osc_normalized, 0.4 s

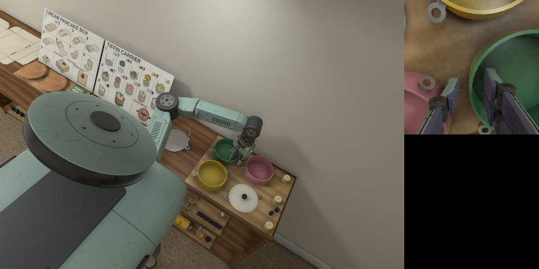R 657 -219 56, -1 0 -100, 34 94 0, 30. Base. Camera -34 -275 1037, 57 21 -79, 52 -84 15

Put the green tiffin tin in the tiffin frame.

[-0.002, 0.003, -0.064, 0.000, 0.000, 0.000, 0.49, 0.000, 0.000, 0.000]
